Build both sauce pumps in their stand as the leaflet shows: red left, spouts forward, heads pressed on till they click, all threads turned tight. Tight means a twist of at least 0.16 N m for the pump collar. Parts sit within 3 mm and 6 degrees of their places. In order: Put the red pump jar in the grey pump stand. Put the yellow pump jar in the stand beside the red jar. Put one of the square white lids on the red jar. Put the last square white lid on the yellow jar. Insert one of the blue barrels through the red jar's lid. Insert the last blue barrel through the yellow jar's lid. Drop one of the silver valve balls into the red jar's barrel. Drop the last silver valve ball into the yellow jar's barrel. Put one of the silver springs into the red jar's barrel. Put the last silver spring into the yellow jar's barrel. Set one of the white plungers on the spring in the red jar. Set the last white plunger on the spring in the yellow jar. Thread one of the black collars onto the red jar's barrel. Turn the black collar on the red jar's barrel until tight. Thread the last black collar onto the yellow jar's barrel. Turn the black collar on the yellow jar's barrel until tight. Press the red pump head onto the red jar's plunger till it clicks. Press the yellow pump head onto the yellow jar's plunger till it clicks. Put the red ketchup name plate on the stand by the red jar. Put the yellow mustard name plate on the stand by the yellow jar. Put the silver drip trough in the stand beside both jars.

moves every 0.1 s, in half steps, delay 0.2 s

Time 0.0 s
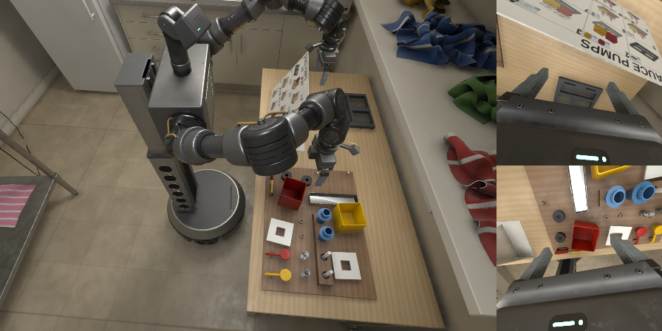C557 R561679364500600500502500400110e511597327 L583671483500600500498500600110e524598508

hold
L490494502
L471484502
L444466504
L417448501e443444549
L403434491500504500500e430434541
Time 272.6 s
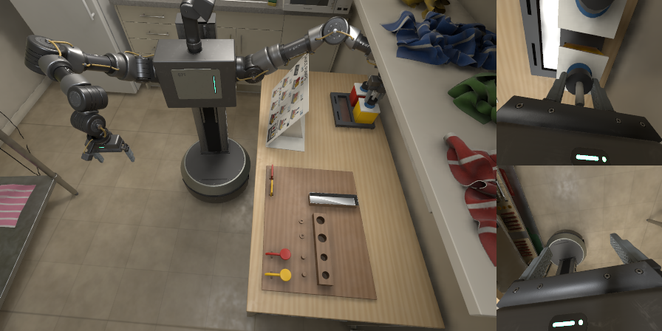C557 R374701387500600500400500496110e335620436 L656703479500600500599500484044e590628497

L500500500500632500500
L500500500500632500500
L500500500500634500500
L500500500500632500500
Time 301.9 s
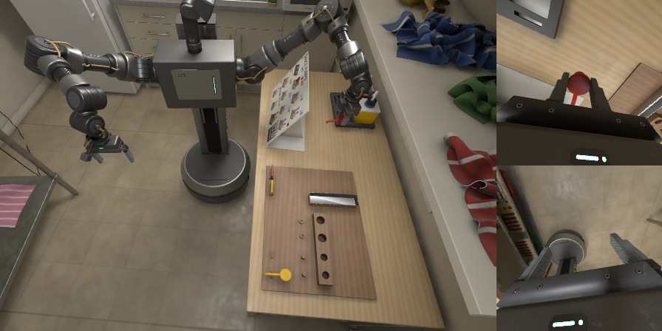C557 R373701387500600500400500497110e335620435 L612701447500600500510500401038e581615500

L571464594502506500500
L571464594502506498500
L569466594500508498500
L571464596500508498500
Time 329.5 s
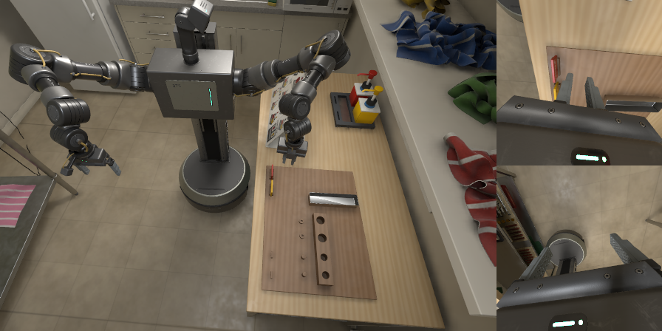C557 R364701372500600500400500503110e329620423 L543712393501600500598499480024e571617443

L467520496500490502500e497516472
L484524498500496502500e498514480
L492524501
L498518500
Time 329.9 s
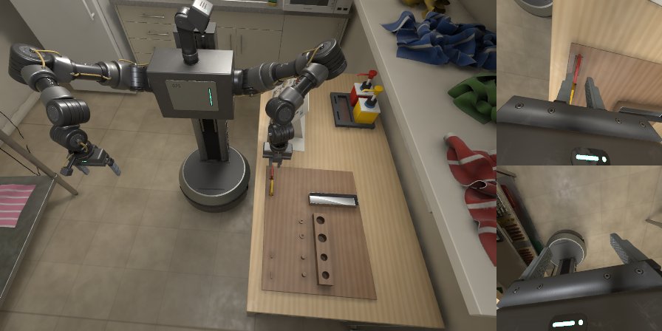C557 R364701372500600500400500503110e329620423 L530716391501600500600499492024e568620433

L500510500
hold
hold
hold
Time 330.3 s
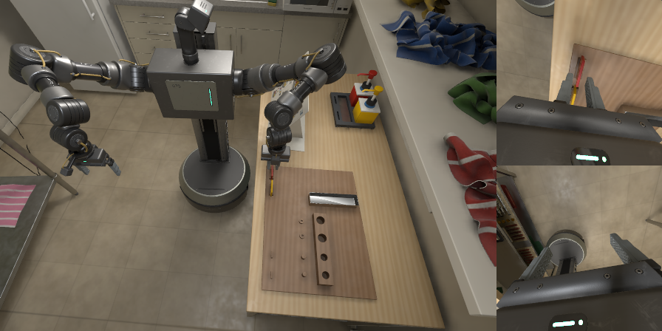C557 R364701372500600500400500503110e329620423 L530720391500600500600500492024e568621432

L502516502
L502532502
L502542502
L500538500
L500528500
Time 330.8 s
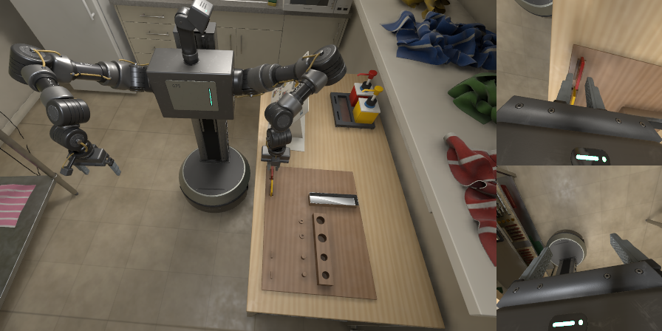C557 R364701372500600500400500503110e329620423 L530722392500600500600500492024e568623431

L500516500
hold
L500502500
hold
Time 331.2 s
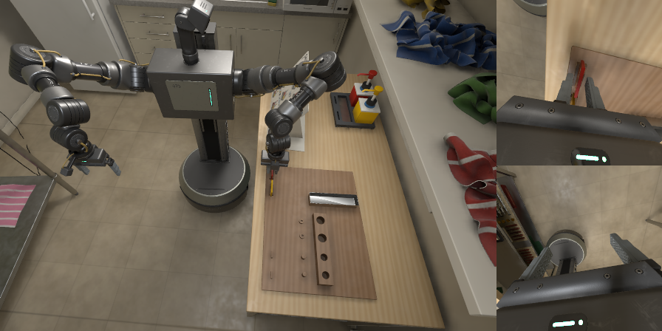C557 R364701372500600500400500503110e329620423 L530728392500600501600500492024e569626428

L500500500500500500476
hold
hold
hold
hold
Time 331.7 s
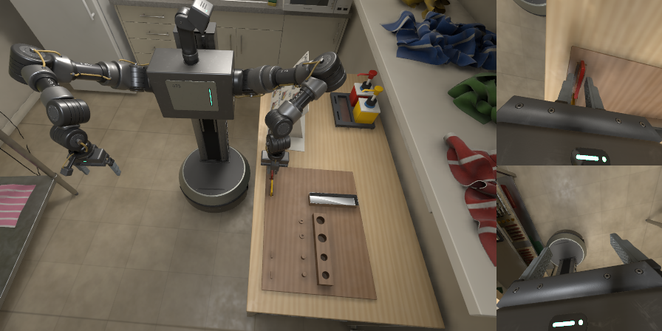C557 R364701372500600500400500503110e329620423 L530729392500600501600500492014e569626427

hold
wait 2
L500492500
L500484500
L500468500
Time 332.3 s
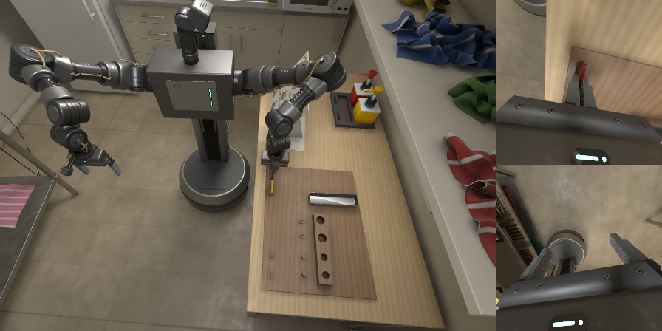C557 R364701372500600500400500503110e329620423 L530728392500600501600500492005e569626428

L502452504
L517426508
L536410516
L563412525
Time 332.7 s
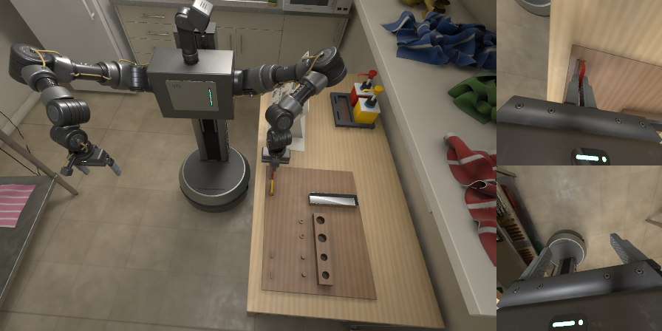C557 R364701372500600500400500503110e329620423 L531719392500600500600500492005e569621433

L585424536
L597436541
L600440543e527488593
L598446547e507474594
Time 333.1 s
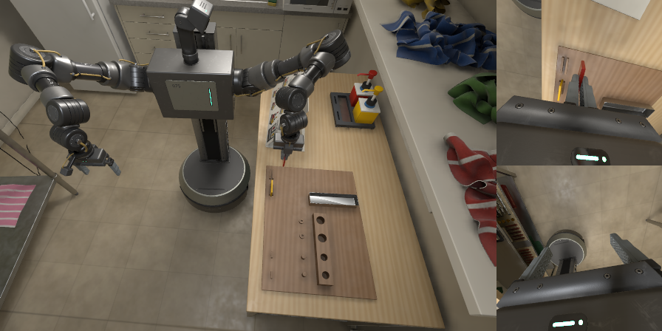C557 R364701372500600500400500503110e329620423 L546704398499600500600501492005e576618451

L599450553e499472593
L598458561e495474591
L601466567e494480587
L599478573e488478582
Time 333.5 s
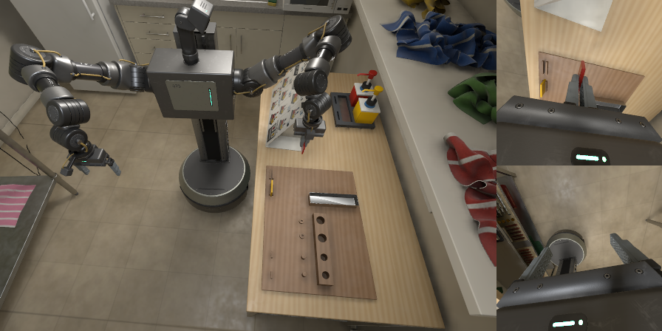C557 R364701372500600500400500503110e329620423 L562695406499600500600501492005e578615464

L598490577e491490578
L595502583e501504576
L589516586e507516574
L581526589e496506569
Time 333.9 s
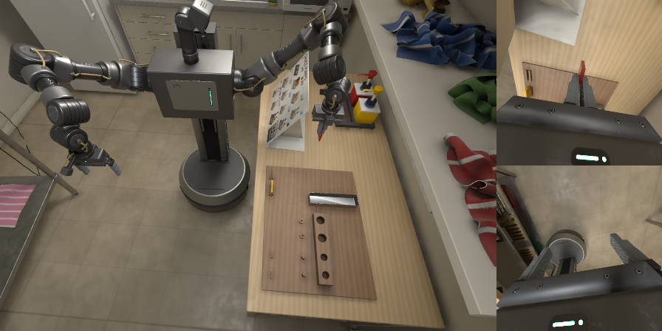C557 R364701372500600500400500503110e329620423 L581691420499600500600501492005e577612481

L578532593e490504566
L572532598e492510569
L562532601e496518571
L559532606e492518569
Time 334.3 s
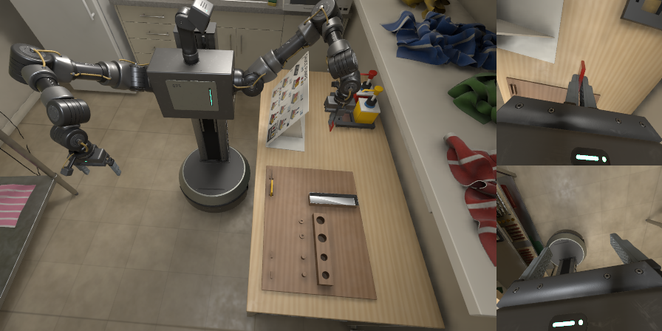C557 R364701372500600500400500503110e329620423 L596696437499600500600501492005e577614495

L555532610
L551532611
L545530611
L540530614e486526566
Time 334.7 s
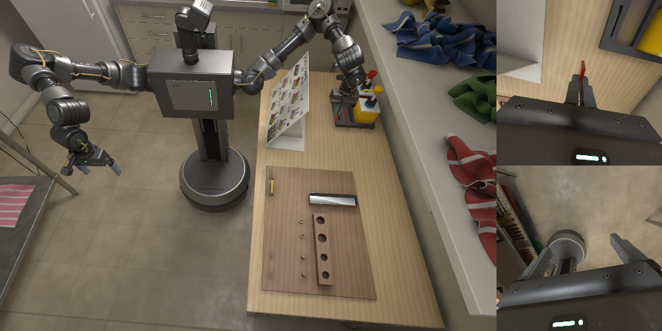C557 R364701372500600500400500503110e329620423 L607702457499600500600501492005e576618508

L536530617
L530530617
L524530618
L520528616
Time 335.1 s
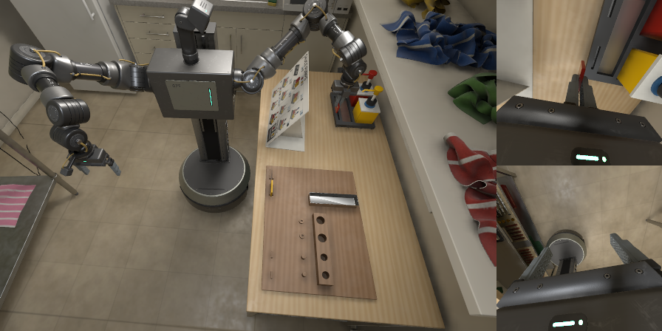C557 R364701372500600500400500503110e329620423 L616709482500600500600500492005e572624524

L518528619e477528557
L517526609500498498500e485554564
L515530591e497576563
L519538558e510560533
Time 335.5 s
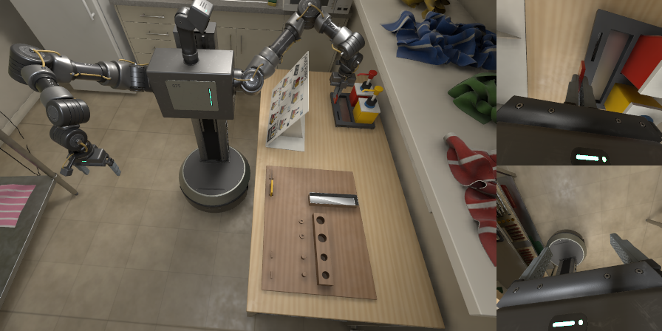C557 R364701372500600500400500503110e329620423 L619715504500600499600500492005e567630535

L525542527e520528498
L530530502e523500475
L530514496502500500500e521492471
L520504498
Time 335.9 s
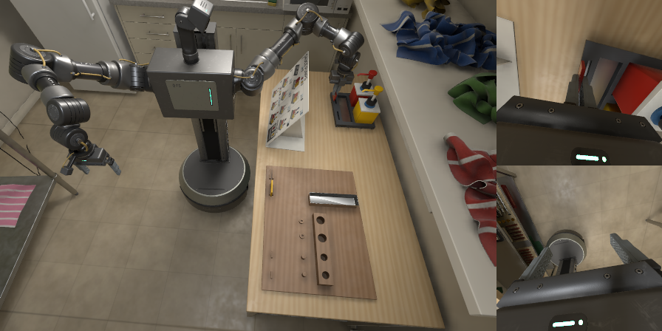C557 R364700373500600500400500503110e329620423 L623721512500600499600500493005e569637539

hold
L502502500
L500502500
hold
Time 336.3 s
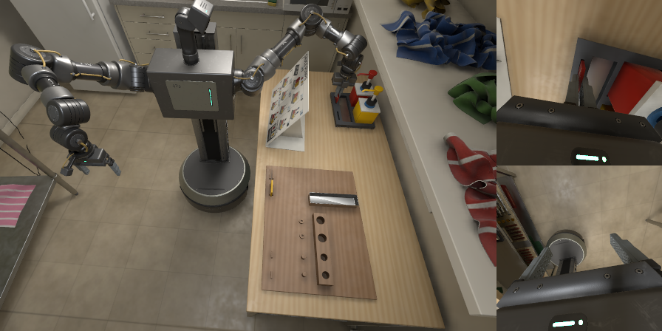C557 R364701372500600500400500503110e329620423 L626723512500600500600500493005e572637535

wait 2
L500500500
L500502500
L500506498
L500510498
